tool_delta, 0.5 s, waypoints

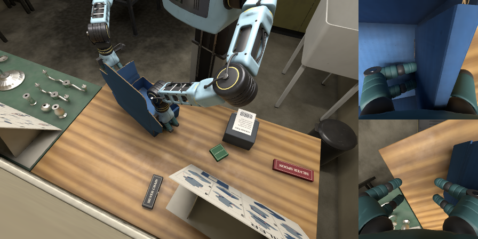R -302 674 686, 0 100 0, 74 0 -67, 57, tips 19 -36 119, 19 36 119, -19 37 119, -19 -37 119. L -56 776 464, 7 99 -7, 74 -10 -67, 3, tips 19 11 107, 19 -8 105, -19 -9 106, -19 11 108. Base. Camera 776, 0 84 54, 100 0 0

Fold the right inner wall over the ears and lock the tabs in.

R501562476500500500499t500500499i500500500m500500499r500500500 L500500500500500500497t500491493i500510492m500510493r500486487 B500500500
